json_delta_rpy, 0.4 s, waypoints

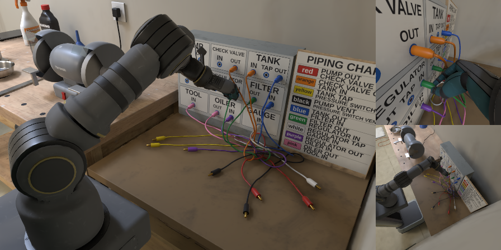R 644 -18 150, 65 -2 -76, -4 -100 0, 0, tips 10 31 104, 13 48 106, 5 36 58. Base. Camera -118 -407 550, 69 51 -51, 59 -81 -1

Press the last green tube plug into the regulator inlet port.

{"arm": {"position": {"x": 6.1, "y": 0.5, "z": -1.8}, "rotation": {"roll": 0.0, "pitch": -0.2, "yaw": 0.2}, "grip": 0.23, "thumb": {"thumb_x": 3.2, "thumb_y": -12.8, "thumb_z": 0.1}, "index": {"index_x": -0.8, "index_y": 14.3, "index_z": -1.1}, "middle": {"middle_x": 0.0, "middle_y": 0.0, "middle_z": 3.2}}, "base": {"forward": 0.1, "left": 0.0, "turn_left": 0.0}}
